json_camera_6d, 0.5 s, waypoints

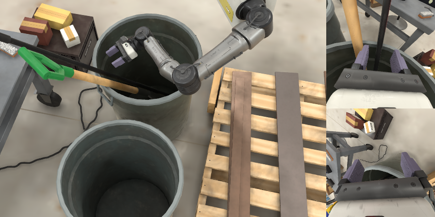R -128 -591 2109, -52 25 81, 81 -16 57, 94. L -226 -224 1972, -84 54 9, -45 -78 44, 56. Base. Camera 2274, -3 -48 -88
{"right": {"position": [-0.128, -0.591, 2.109], "rotation": [-0.271, -0.955, 0.123, 0.807, -0.156, 0.569], "gripper": 0.094}, "left": {"position": [-0.226, -0.224, 1.972], "rotation": [-0.310, -0.325, -0.894, -0.450, -0.778, 0.439], "gripper": 0.056}, "base": [0.000, 0.000, 0.000]}

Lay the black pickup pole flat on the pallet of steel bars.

{"right": {"position": [-0.129, -0.591, 2.109], "rotation": [-0.271, -0.955, 0.123, 0.807, -0.156, 0.569], "gripper": 0.094}, "left": {"position": [-0.308, -0.176, 1.980], "rotation": [-0.308, -0.322, -0.895, -0.464, -0.771, 0.436], "gripper": 0.046}, "base": [0.000, 0.000, 0.000]}
